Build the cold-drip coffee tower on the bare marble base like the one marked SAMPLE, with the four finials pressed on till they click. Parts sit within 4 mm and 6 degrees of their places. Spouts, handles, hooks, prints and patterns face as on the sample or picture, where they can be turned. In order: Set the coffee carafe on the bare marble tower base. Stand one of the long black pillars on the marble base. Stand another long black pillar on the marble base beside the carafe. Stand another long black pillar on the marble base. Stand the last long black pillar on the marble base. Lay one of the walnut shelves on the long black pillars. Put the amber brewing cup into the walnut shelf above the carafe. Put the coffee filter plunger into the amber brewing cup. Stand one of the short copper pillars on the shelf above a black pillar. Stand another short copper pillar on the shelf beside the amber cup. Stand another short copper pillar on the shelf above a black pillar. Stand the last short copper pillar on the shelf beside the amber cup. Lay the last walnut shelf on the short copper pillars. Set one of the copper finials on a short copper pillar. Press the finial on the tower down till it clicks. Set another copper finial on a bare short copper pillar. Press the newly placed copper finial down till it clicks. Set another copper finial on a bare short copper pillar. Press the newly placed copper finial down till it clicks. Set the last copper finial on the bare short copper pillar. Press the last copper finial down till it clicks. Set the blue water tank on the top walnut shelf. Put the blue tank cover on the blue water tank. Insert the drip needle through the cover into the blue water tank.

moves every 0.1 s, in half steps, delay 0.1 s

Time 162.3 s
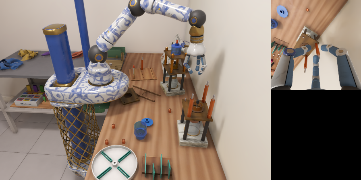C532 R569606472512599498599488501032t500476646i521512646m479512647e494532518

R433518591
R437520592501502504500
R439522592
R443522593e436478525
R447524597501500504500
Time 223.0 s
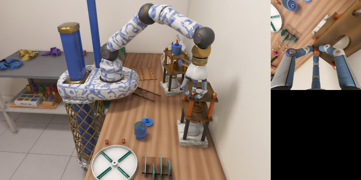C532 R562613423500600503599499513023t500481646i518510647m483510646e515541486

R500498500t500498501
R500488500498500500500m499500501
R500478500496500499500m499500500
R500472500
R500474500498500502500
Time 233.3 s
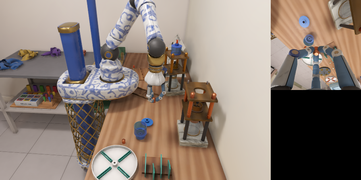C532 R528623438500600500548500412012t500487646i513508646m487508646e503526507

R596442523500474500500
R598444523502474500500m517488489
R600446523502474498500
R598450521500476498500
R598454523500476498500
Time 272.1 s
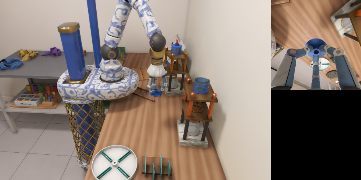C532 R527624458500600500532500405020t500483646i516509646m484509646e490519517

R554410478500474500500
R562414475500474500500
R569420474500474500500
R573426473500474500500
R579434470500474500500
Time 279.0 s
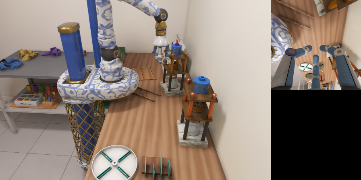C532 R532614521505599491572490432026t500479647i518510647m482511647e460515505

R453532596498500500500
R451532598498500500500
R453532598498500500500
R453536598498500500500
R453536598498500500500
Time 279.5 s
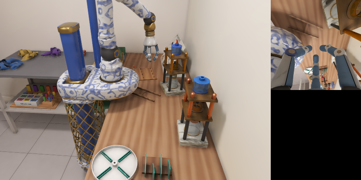C532 R519622546507599486573485433026t500479647i518510647m482511647e463514513

R452536600498500502500
R453538598498500502500
R453540598
R453540598500500500500
R453542598498500500500e506520590
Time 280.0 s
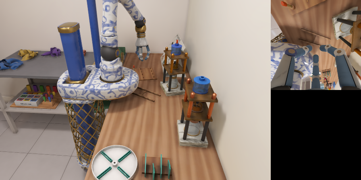C532 R507631569508598484573483434026t500479647i518510647m482511647e469516532

R455544598e502526595
R455546594500500500500
R459548585500500500500
R464546573
R475536555500500500500
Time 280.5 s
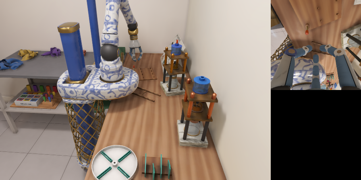C532 R494644595509598481573481435026t500479647i518510647m482511647e468524555

R487524532
R496512516
hold
hold
hold
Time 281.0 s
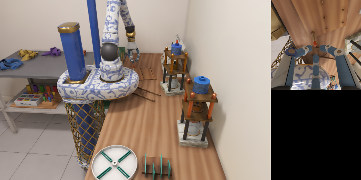C532 R492648599509598481573481435026t500479647i518510647m482511647e468527560

hold
R501512494
R500526490
R500540490
R501546494
R501540496
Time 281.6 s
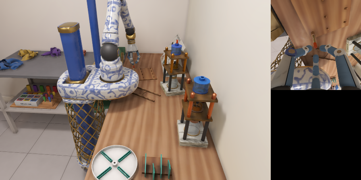C532 R492654598509598481573481435026t500479647i518510647m482511647e469530564

R500528498
R500514500
hold
hold
hold
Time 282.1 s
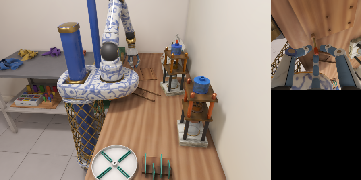C532 R492659597508598481573481435026t500479647i518510647m482511647e469531567

Rt500505500i495497500m505497500
hold
Rt500505500i495497500m505497500
Rt500505500i495497500m505497500
Rt500505500i495497500m505497500
Rt500505500i495497500m505497500
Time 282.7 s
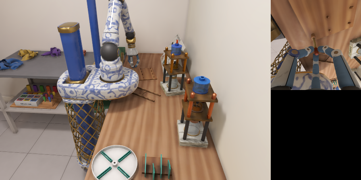C532 R492659597508598481573481435010t500487647i511507647m488507647e469531566

Rt500501500i498499499m502499499
Rt500504498i493496496m507496496
Rt500508495i488493492m512493492
Rt500511494i486492491m515492491
Rm514492491
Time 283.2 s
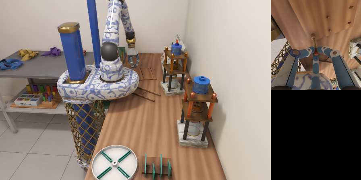C532 R492659597508598481573481435007t500489646i510506646m490506647e469531566

hold
hold
R500488500
R500472498
R500452498
R503434496
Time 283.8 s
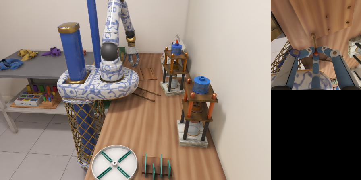C532 R492654597509598481573481435006t500489646i510506646m490505646e469528562

R511416492
R521404481
R533406469
R545408460498500502500
R552416453
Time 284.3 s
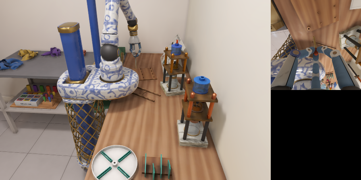C532 R499630591508598482573482435006t500489646i510506646m490505646e468519544

R555422448498498500500
R555428442
R558430436
R559436432
R559440430498498500500
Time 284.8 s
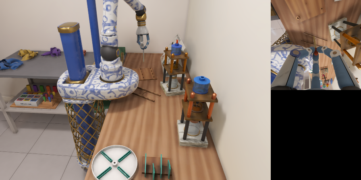C532 R514610575509598482574481435006t500489646i510506646m490505646e467515527

R558442426
R556444426498498500500
R555446421498498500500
R553450419
R551454417498498500500
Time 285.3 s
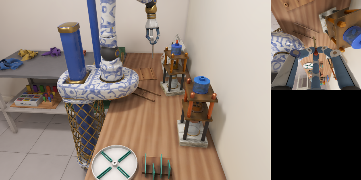C532 R529596555509598482575482437006t500489646i510506646m490505646e464514516

R552454413
R550456411498498500500
R546458410i487492492m513493492
R542460409498498498500
R542460407498498498500
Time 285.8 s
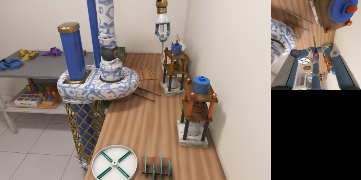C532 R543583529509598482576481438006t500489646i510505646m490505646e463514511

R541462405498498500500e507502493
R539466403498498500500
R537468402
R533468402498498500500
R533468400
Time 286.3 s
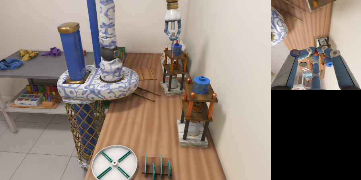C532 R552575505509598482578482439006t500489646i510505646m490505646e466514512

R532472400498498498500
R529474401
R528474399496498499500
R530478397496498499500
R530482399498498500500
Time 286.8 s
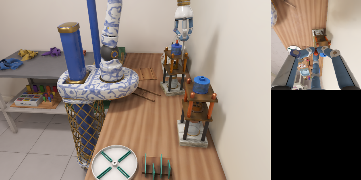C532 R562568475509598482578482441006t500489646i510505646m490505646e480516520

R528482395
R528484395498498500500e586532481
R530488395e584538464
R532492398498498498500e579542445
R531500404498498498500
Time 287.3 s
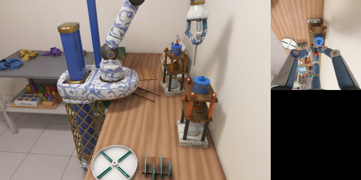C532 R569564450510598483579482442006t500489646i510505646m490505646e504526512

R529502417498498500500
R521502441
R514504464
R506502485
R503500496
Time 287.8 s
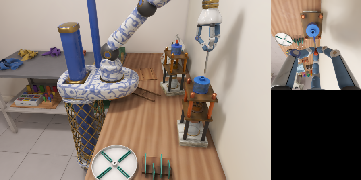C532 R574565436510598482579481442006t500489646i510505646m490505646e513535498

hold
hold
hold
R501508504504500501500
R503516507508500503500
R503524507510500503500
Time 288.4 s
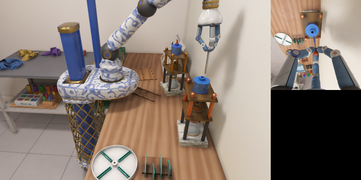C532 R574566436510598484579483442006t500489646i510505646m490505646e514535498

R503528507508500503500
R501526506
R500524502502500500500t500511494i488491492m513494493
R498530500
R498540498
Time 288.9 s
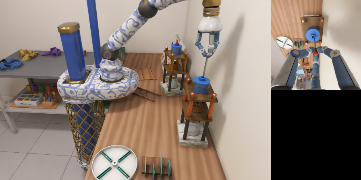C532 R575575438508599489580487441006t500489646i510505646m490506646e514535499

R500550500
R500552500
R500544500
R500530500
R500516500
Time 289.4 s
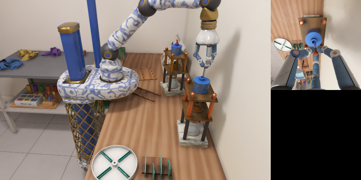C532 R575586438508599489580487441006t500489646i510505646m490506646e514534503

hold
R498500500
hold
hold
hold
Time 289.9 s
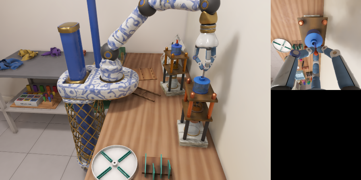C532 R575587438508599489580487441006t500489646i510505646m490506646e514534503

R498506500
R496512501
R496516501e502500510
R498518500500500498500i487492492m512493493e503502509
R500520500
R500520500498500500500
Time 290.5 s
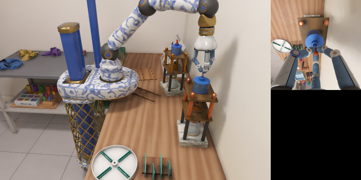C532 R574592438508599489580487441006t500489646i510505646m490506646e514534505

R502520502498500502500
R503518505497500504500
R502510502
hold
R500502500
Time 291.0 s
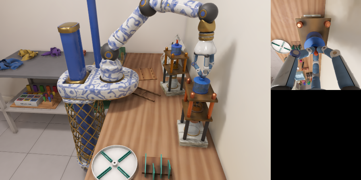C532 R574596438507599487580487441006t500489646i510505646m490506646e515535506

hold
Rt500508496i490494494m509494495
Rt500503499i497498499m503498499
Rt500499500i501500500m499500500
Rt500499500i501500500m499501500
Rt500498500i501501500m499501500
Rt500498500i502501500m498501500
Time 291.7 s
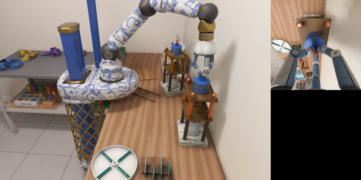C532 R574596438507599487580487441010t500487646i512507647m488507647e515535506

Rt500494500i505503500m495503500
Rt500493500i506504500m494503500
hold
hold
hold
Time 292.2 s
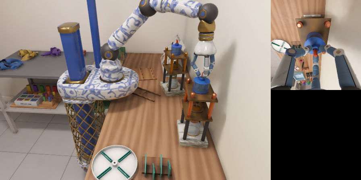C532 R574596438507599487580487441025t500480646i518510647m482510647e515535506

hold
R500490500
R500478500
R498462500
R492448501
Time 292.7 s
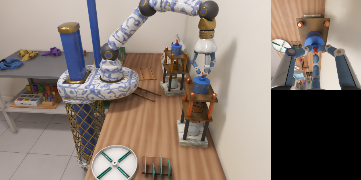C532 R574591438507599487580487441025t500480646i518511647m482510647e515535505

R471442502
R451440505
R441446505
R445456504
R461470502
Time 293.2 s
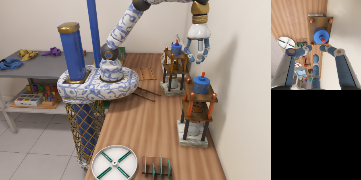C532 R562576439507599487580486442025t500480646i518511647m482510647e505527507

R475482502
R488492500
hold
R500500500
hold
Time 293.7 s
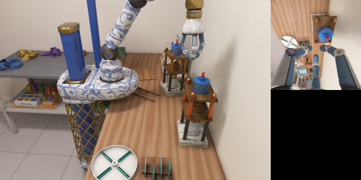C532 R559575439507599487580487442025t500480646i518511647m482510647e502526508

hold
hold
hold
hold
hold
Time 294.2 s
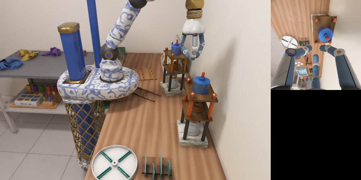C532 R559575439507599487580487442025t500480646i518511647m482510647e502526508

hold
hold
hold
hold
hold
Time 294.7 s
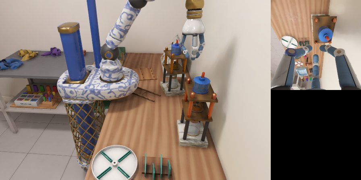C532 R559575439507599487580487442025t500480646i518511647m482510647e502526508

hold
hold
hold
hold
hold
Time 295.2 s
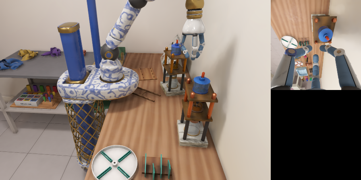C532 R559575439507599487580487442025t500480646i518511647m482510647e502526508

done
